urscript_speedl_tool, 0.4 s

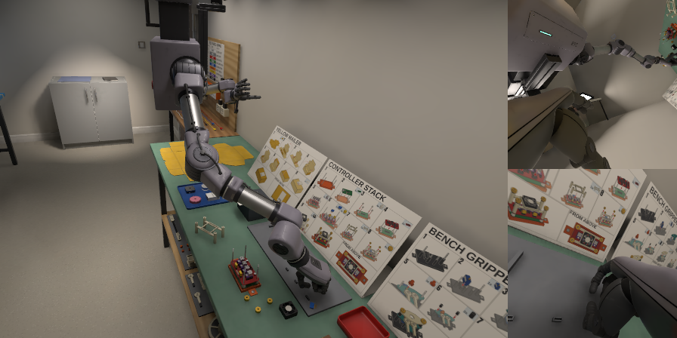R 229 703 642, 3 100 0, 100 -3 0, 5, tips 16 32 108, 22 61 110, 5 44 74, -11 40 66, -27 38 60. L 20 310 1455, 87 -18 -46, 49 39 78, 96, tips 15 12 123, 26 -105 124, 5 -106 125, -16 -106 122, -40 -102 103. Base. Camera 727, 3 44 90, 100 -7 0

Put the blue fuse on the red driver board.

speedl(in_tool([0.003, 0.000, 0.018, 0.00, -0.01, -0.05]), a=5) # right
rq_move(242) # right
set_thumb([0.000, 0.000, 0.000]) # right
set_index([0.000, 0.000, 0.000]) # right
set_middle([0.000, 0.000, 0.000]) # right
set_ring([0.000, 0.000, 0.000]) # right
set_little([0.000, 0.000, 0.000]) # right
speedl(in_tool([0.000, 0.000, 0.000, 0.00, 0.00, 0.00]), a=5) # left
rq_move(0) # left
set_thumb([0.000, 0.000, 0.000]) # left
set_index([0.000, 0.000, 0.000]) # left
set_middle([0.000, 0.000, 0.000]) # left
set_ring([0.000, 0.000, 0.000]) # left
set_little([0.000, 0.000, 0.000]) # left
set_base([0.000, 0.000, 0.000])
